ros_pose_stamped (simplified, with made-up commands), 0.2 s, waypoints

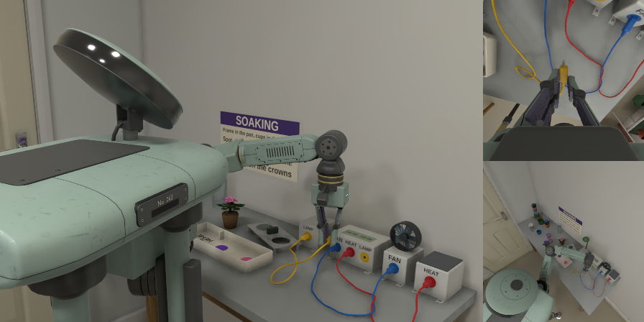R 587 -277 144, 2 -2 -100, 0 -100 2, 13. Base. Camera -497 -547 603, 88 42 -23, 44 -90 0
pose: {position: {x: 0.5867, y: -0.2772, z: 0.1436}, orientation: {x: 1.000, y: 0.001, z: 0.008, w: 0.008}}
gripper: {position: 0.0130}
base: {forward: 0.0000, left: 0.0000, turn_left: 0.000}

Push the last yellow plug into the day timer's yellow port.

pose: {position: {x: 0.6209, y: -0.3082, z: 0.1106}, orientation: {x: 0.997, y: -0.078, z: 0.010, w: 0.001}}
gripper: {position: 0.0002}
base: {forward: -0.0001, left: 0.0000, turn_left: 0.000}
